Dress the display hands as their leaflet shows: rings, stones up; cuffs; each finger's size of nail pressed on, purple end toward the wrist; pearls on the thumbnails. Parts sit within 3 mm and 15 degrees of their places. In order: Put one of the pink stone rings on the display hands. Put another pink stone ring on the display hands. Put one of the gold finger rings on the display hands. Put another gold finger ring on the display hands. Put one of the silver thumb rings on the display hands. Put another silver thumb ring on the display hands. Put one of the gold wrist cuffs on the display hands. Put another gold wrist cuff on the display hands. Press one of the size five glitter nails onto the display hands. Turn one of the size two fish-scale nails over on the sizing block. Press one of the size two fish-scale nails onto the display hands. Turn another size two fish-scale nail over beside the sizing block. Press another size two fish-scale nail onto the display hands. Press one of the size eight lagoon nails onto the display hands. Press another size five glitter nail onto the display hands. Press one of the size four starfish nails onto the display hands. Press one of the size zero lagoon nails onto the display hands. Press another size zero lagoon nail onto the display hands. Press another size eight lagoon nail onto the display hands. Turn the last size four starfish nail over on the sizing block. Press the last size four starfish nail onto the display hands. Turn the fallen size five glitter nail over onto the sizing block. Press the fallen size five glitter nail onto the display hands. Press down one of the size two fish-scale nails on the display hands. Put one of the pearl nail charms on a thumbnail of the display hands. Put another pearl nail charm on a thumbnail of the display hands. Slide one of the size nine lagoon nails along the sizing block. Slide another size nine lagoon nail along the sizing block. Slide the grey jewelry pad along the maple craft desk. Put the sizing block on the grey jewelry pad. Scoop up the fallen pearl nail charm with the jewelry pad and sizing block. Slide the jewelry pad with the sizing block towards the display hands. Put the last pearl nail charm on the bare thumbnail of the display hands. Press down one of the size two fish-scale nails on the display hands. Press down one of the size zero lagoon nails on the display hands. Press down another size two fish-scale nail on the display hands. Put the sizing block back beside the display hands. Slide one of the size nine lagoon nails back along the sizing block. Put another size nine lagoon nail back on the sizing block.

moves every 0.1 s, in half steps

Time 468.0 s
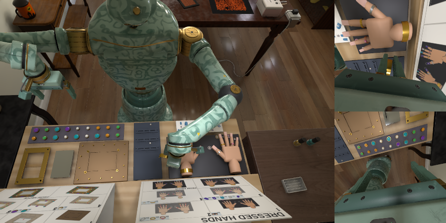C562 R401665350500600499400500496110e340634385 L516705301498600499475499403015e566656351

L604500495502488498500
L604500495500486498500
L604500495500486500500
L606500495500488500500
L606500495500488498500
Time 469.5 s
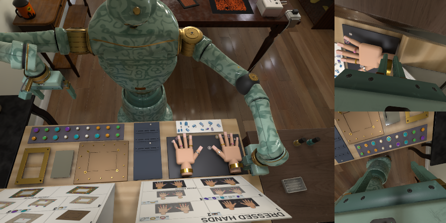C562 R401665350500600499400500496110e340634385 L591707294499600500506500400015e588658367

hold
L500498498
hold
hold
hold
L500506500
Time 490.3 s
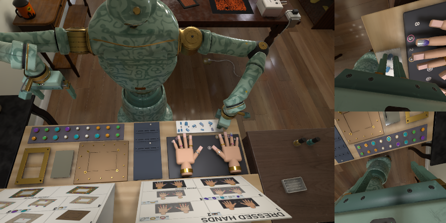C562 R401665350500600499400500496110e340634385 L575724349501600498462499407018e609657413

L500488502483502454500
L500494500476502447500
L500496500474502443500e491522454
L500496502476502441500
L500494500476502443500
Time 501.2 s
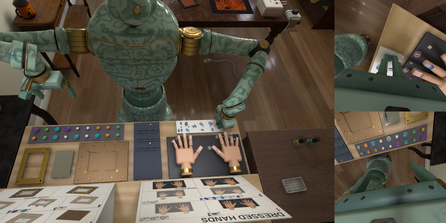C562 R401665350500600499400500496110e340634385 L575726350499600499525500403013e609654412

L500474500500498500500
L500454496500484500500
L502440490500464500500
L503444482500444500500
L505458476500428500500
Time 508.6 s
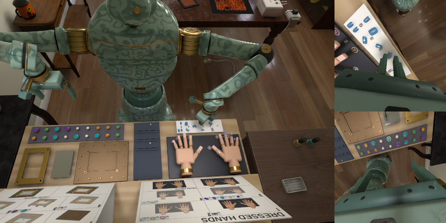C562 R401665350500600499400500496110e340634385 L552721352499600500570501571017e606648398

L502514498
L502518498
L500520500
L500516500
L500512500
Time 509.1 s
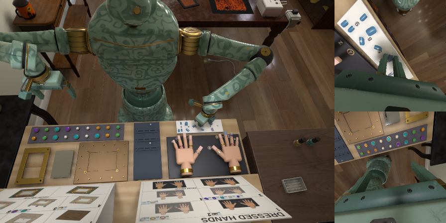C562 R401665350500600499400500496110e340634385 L552726352500600500570500571017e605650397

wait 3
L500502500500498500500
hold
L500502500500500500500
hold
hold
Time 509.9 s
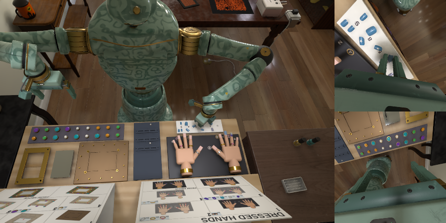C562 R401665350500600499400500496110e340634385 L552726352499600500570501572016e605650397

L500502502500500500495
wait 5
L500500500
L500498500500500500497
L500498500500500500509
hold
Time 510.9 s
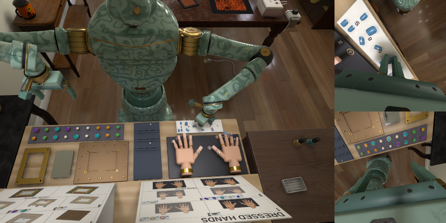C562 R401665350500600499400500496110e340634385 L552726352499600500570501572012e605650397

hold
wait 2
L502488502
L508478500500496500500
L534482497500484500500
L562490494500474500500
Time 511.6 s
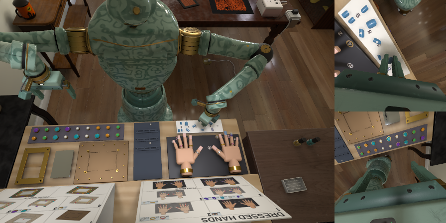C562 R400665350500600499400500496110e340634385 L557723351499600500564501577012e606650401

L578496494500468500500
L580500494500466500500
L566506494500472498500
L546512497500480498500
L524514499500488498500
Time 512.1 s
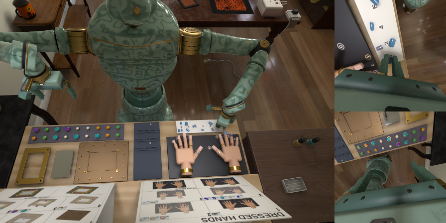C562 R401665350500600499400500496110e340634385 L574724350499600499543501590012e609654412

L508514500
L500510500500500500500
hold
hold
hold
L500498500500500500510
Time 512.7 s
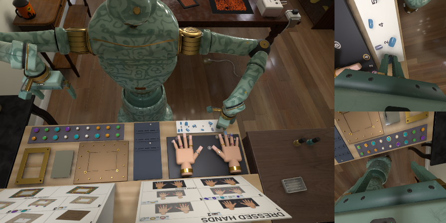C562 R401665350500600499400500496110e340634385 L575726349499600500542501591012e609654412

L500498500500500500505
hold
L500500502
hold
hold
hold
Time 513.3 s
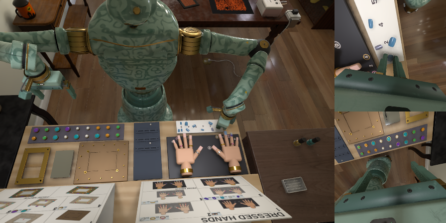C562 R401665350500600499400500496110e340634385 L575726350499600500542501591017e609654412

L500488500
L500478500500506500500
L500480500502532500500
L500486500506558500500
L500492500510576500500
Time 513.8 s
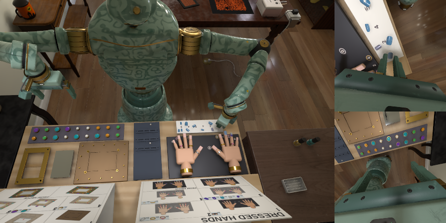C562 R401665350500600499400500496110e340634385 L575722349499600501562499579017e609653411

L500496500510586500500
L500496500510588500500
L500496502510588498500
L500498502510590498500e495492476
L500498500510590498500
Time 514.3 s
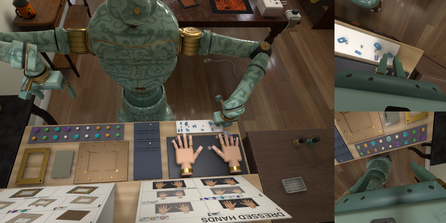C562 R401665350500600499400500496110e340634385 L575721350506599509600494507017e608652406

L500498500512588496500
L500498500514588494500
L500498502516588488500
L498498500515586482500e491490466
L498500500515584476500
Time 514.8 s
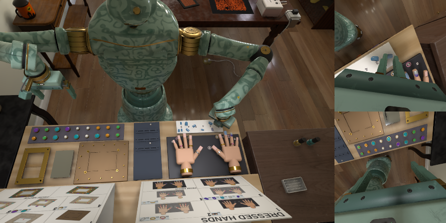C562 R401665350500600499400500496110e340634385 L575721349524597510570490430017e606650398

L500498500515582470500
L500498502513578464500
L500500502513576458500
L500500500511574452500
L500500500509568450500e479518455
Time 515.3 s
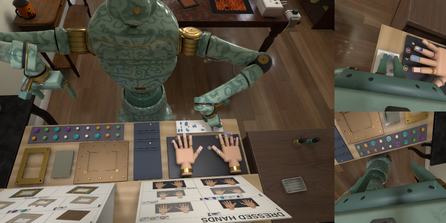C562 R401665350500600499400500496110e340634385 L575721350559580490498489401017e601651387

L500498500505556454500
L500500502501546458500
L500500502499534468500
L500498500499522478500
L500498500500510488500
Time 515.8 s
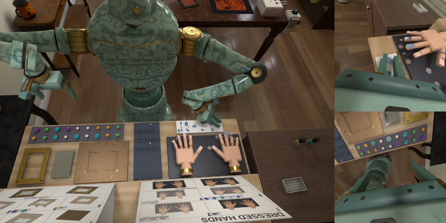C562 R401665350500600499400500496110e340634385 L575721349575556465458499409017e596654377

hold
hold
L500500502500500500500
hold
hold
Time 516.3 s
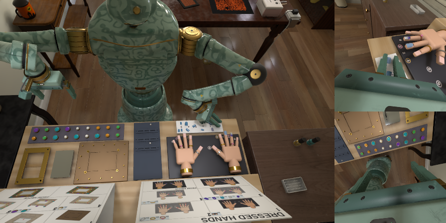C562 R401665350500600499400500496110e340634385 L575721350575555464456500410017e595654376

hold
L502506502
L502512502
L502512502
L500508502
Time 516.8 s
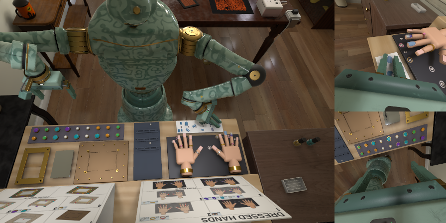C562 R401665350500600499400500496110e340634385 L575724350575555464457500410017e595656376

L500504502
hold
hold
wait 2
L500500500500500500496
hold
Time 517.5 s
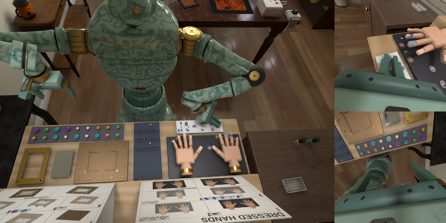C562 R401665350500600499400500496110e340634385 L575724350575555464457500410013e595656376

hold
hold
hold
hold
L500498502500500500510
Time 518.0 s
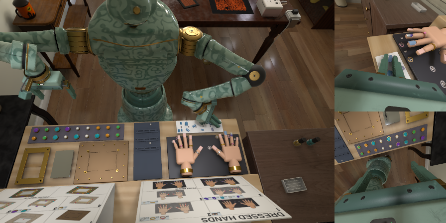C562 R401665350500600499400500496110e340634385 L575724350575555464456500410013e595656376

hold
hold
hold
hold
hold
L500492500
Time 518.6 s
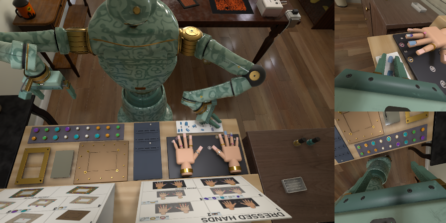C562 R401665350500600499400500496110e340634385 L575724350575555464457500410023e595656376

L500484500502500504500
L500486502511500520500
L500492502519500537500
L500496500525500549500
L498496498528502557500
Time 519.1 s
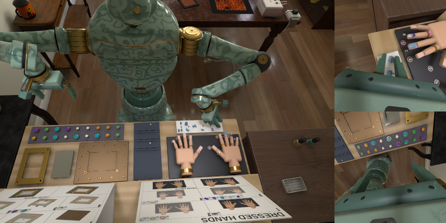C562 R401665350500600499400500496110e340634385 L575721350555580475456502410023e604654393

L498498498528504561500
L498498498528504561500
L498498498526502555500
L498498498521502547496
L498498498517502538500
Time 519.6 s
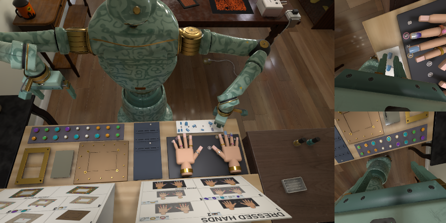C562 R401665350500600499400500496110e340634385 L575721349508600495454499411019e609654412

L500498500513500528500
L500498500506500514500
hold
hold
L500500502
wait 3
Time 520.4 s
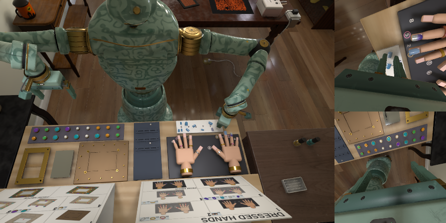C562 R401665350500600499400500496110e340634385 L574721349499600499453499412019e609654413

L500506502
L500514502500502500500
L500518502
L500518502500502500500
L500516502
